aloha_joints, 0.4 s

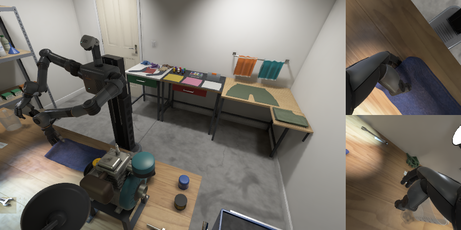R joints 91 107 -115 135 45 -43 73, 508 -329 184, -1 -1 -100, 100 -8 -1, 51, tips 17 13 123, 27 80 125, 6 80 124, -16 80 121. L joints 72 14 -82 73 72 -89 -13, 521 -12 47, -4 77 -64, -3 64 77, 42, tips 17 -17 123, 26 -76 124, 6 -76 124, -15 -75 121. Torso joints 673. Base. Camera 1014 1048 956, -76 -30 -57, -40 91 6
[1.264, 0.250, -1.439, 1.282, 1.264, -1.553, -0.218, 0.44, 0.017, -0.017, 0.123, 0.026, -0.076, 0.124, 0.006, -0.076, 0.124, -0.015, -0.075, 0.121, 1.594, 1.862, -2.007, 2.355, 0.788, -0.744, 1.280, 0.53, 0.017, 0.013, 0.123, 0.027, 0.080, 0.125, 0.006, 0.080, 0.124, -0.016, 0.080, 0.121, 0.673, 0.000, 0.000, 0.000]

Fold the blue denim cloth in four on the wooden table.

[1.282, 0.181, -1.432, 1.205, 1.270, -1.557, -0.227, 0.43, 0.017, -0.017, 0.123, 0.026, -0.075, 0.124, 0.006, -0.076, 0.125, -0.015, -0.075, 0.121, 1.594, 1.862, -2.007, 2.356, 0.789, -0.744, 1.280, 0.53, 0.017, 0.013, 0.123, 0.027, 0.080, 0.125, 0.006, 0.080, 0.124, -0.016, 0.080, 0.121, 0.673, 0.000, 0.000, 0.000]
